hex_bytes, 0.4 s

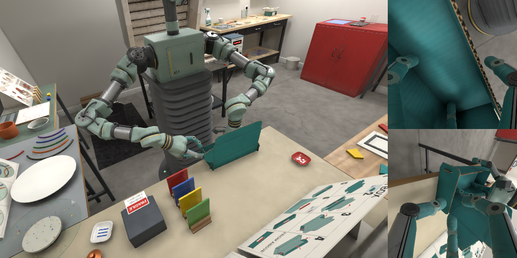R -21 603 581, 75 62 21, 64 -77 0, 35, tips 0 -21 145, 24 14 147, -24 14 147. L 152 674 664, 2 100 -4, -46 4 89, 123, tips 0 68 146, 62 -35 146, -58 -36 146. Base. Camera 1549, -4 63 78, 100 7 0

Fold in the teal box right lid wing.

5C29097D884C695796B8A8007E480880080080080080080080B8067FC8008008003CB8008008007DB80E7FE7F68207F97FF7FC7FD
